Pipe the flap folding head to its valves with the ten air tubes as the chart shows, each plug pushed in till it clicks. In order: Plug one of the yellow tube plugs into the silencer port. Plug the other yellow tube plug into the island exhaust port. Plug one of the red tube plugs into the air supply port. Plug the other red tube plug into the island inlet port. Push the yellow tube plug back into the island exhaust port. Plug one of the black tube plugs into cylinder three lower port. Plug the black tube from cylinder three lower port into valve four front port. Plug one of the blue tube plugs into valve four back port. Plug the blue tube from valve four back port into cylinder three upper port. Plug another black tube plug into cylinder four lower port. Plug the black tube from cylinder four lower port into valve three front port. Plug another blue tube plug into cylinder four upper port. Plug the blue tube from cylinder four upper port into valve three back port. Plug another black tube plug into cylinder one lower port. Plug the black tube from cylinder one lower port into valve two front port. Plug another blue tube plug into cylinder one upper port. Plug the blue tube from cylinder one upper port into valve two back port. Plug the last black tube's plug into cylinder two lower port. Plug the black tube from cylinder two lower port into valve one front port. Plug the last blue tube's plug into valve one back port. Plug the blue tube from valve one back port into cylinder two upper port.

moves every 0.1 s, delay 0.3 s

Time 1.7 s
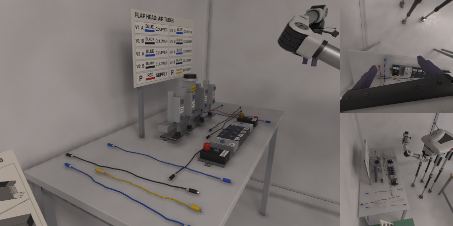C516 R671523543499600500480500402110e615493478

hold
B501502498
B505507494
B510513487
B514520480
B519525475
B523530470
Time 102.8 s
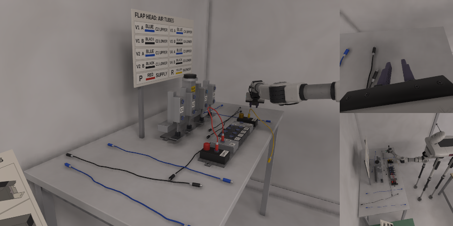C516 R642599633522570568595500470028e622550503

R470480469498494500500
R468479467498493500500
R467478466498493500500
R467478466498493500500
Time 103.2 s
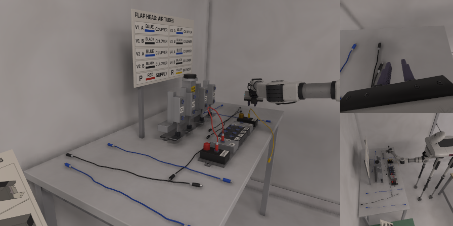C516 R634593624517570569597500476028e611545492

R467478466498493500500
R467478466498493500500
R468478468498493500500
R474482473498495500500
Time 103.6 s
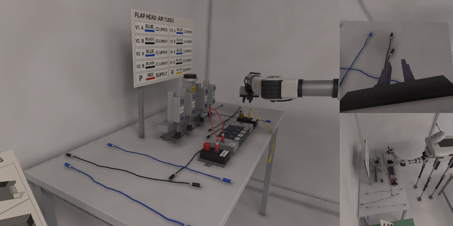C516 R621585611510572569599500485028e603540481

R480487480498496500500
R489494489
hold
R500500500
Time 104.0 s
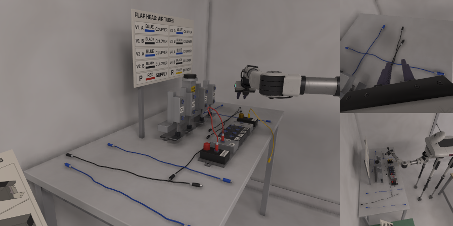C516 R607575597503574567600500495028e596534466

hold
hold
hold
hold
R502500513
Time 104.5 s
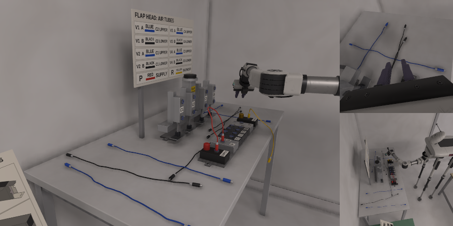C516 R606574595502574567600500497028e596533465

R504500527
R507501539
R507500546
R508500550
R508500549
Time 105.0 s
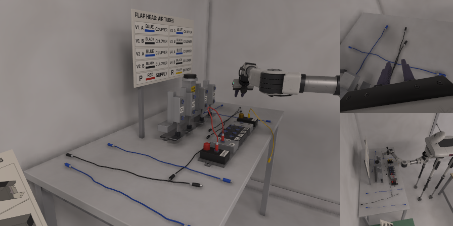C516 R607574605502575567600500497028e600533475

R507500541
R505500531
R502500517
hold
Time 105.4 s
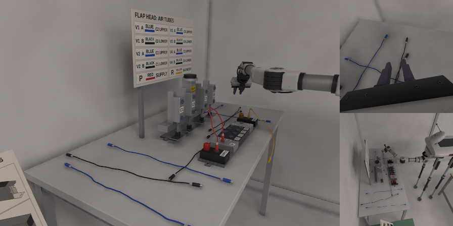C516 R611574625503575566600499496028e612534495

hold
hold
hold
hold
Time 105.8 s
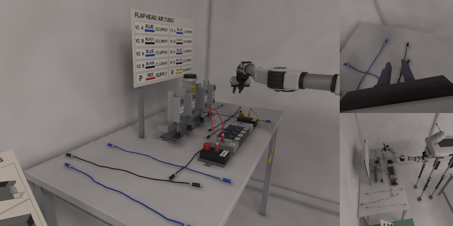C516 R611574629502574567600500497028e616534500

hold
hold
hold
R500500499
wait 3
R509495490496503501500
R519490479492506502500
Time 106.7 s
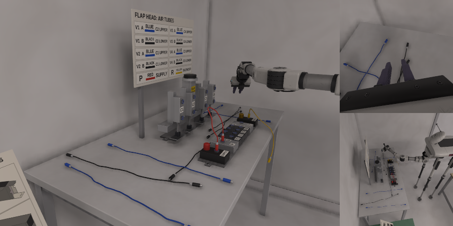C516 R611574629502574567600500497028e616534499

R528484469489509502500
R534482462486511503500
R535482459485512504500
R535483457485512505500
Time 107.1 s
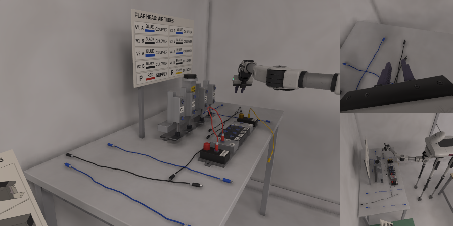C516 R616572623505579561600501491028e613529496

R533486454485512505500
R529489451485512506500
R526492449485513507500
R523495448485513507500
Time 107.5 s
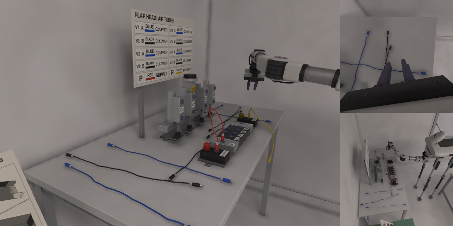C516 R629565608508589545597504476028e611522492

R520499446486512508500
R518503446487512509500
R516510450487512509500e497492491
R514518455487512510500
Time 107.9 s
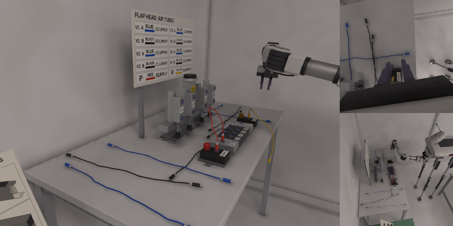C516 R642561583503598522589507456028e608512485

R512526462488512511500
R510532468489513511500
R508540474489513512500
R507545479490512512500
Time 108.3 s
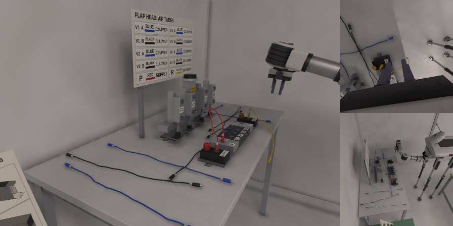C516 R648567563490599505579510439028e607509483

R506549482491511513500
R505551484492511513500
R505551485493512513500
R505551486494512513500
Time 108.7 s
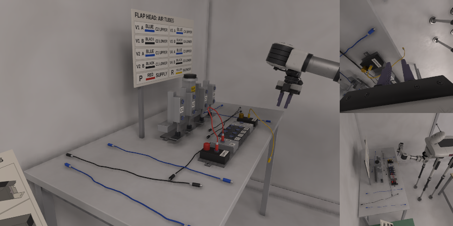C516 R651585552472596493564513424028e611512489

R506551486494512514500
R506550487495512514500
R505550487496512514500
R505550487497512514500
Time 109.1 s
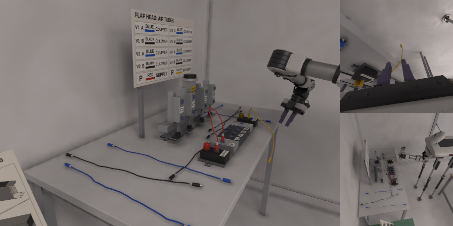C516 R653607546452587490547516413028e618520501

R504549488497512515500
R502545489498511514500e530537519
R492536490499508510500
R481526492500505506500
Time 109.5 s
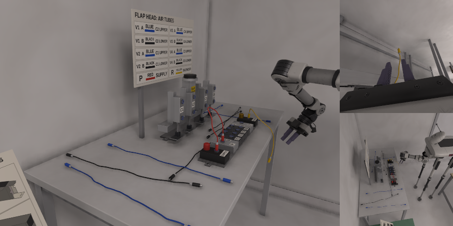C516 R655626541435576495529518406028e627530509

R477515495
R480508497
R488502499
R496500499
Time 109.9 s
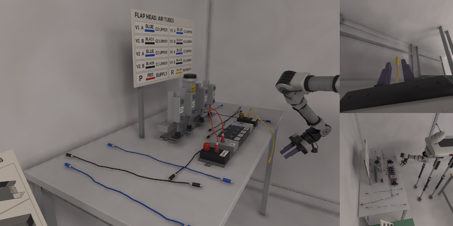C516 R650643537423564502514520403028e634542513

hold
hold
hold
hold
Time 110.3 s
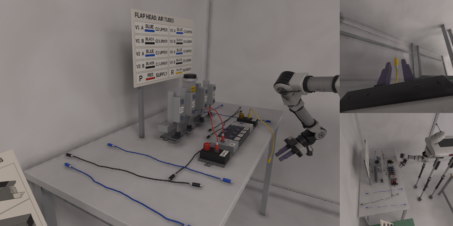C516 R646644536424564502514520403028e632541512

hold
R493506502497500500494
R486511503495500499500
R482510502495500499500e487508490
R482506500497500499504e483511486
R485503499498500499500e485505488
R489500499
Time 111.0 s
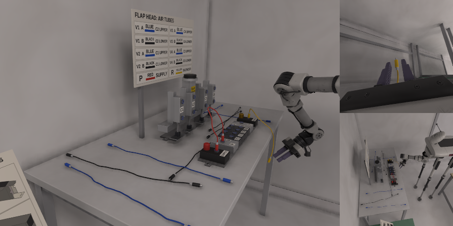C516 R642647537424565499514515402027e630544510

R494499499
hold
hold
hold
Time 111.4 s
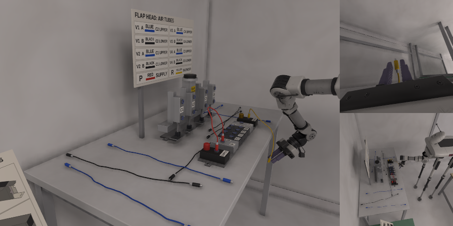C516 R636648537425566497514512402022e626545507

hold
hold
R500500500500500500478
hold
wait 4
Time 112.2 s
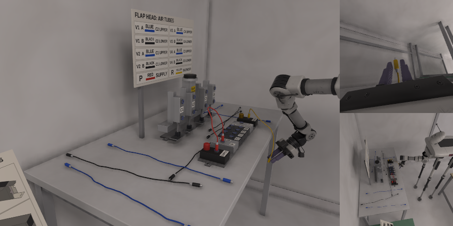C516 R636648537425566497514512402011e625545507

R503496499
R508488496
R513478493
R515470490
R513462492
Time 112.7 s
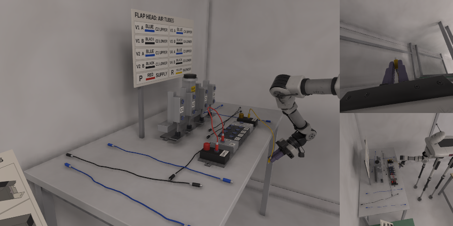C516 R637647536425566497514512402011e625543507

R507456496
R502452499
R501451499
R500451499e493469490
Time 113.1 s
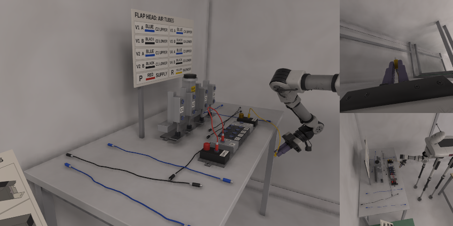C516 R642635533425566498514513402011e624536507

R501452500
R500452500
R501452500
R500462500
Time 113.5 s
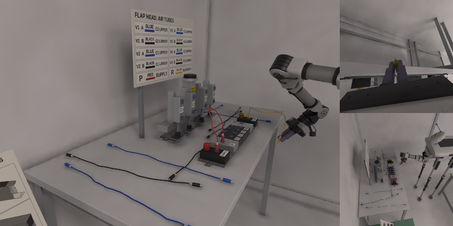C516 R643611532425566498514513402011e620518502

R500482500
hold
R500501500
hold
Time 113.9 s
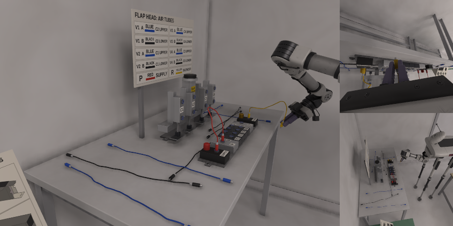C516 R643594532425566498514513402011e619507498

hold
R489496505500503501500
R477492510499506501500
R466488515498509502500
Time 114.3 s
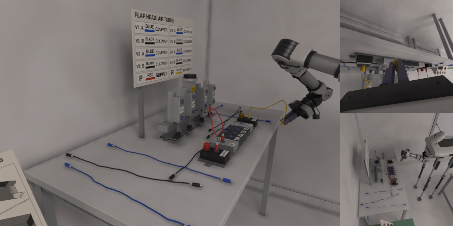C516 R643594532425566497514512402011e619507498

R459486518497511502500
R457485519497512502500e483489471
R457485519498512503500e478500469
R456485519498512503500e477507468
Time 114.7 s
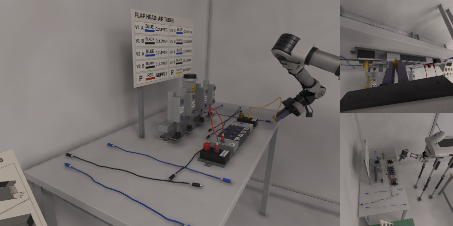C516 R630589538423564505502509400011e615500490

R456485519498513503500e478510468
R457487519498513504500e480510469
R460491518498513504500e482514472
R472503513499509503500e487517483
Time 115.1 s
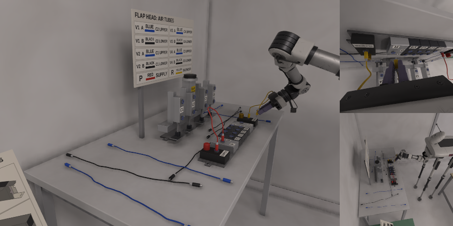C516 R611582546423561516484505401011e606502476

R484516507
R494520503
R499517501
R501509500
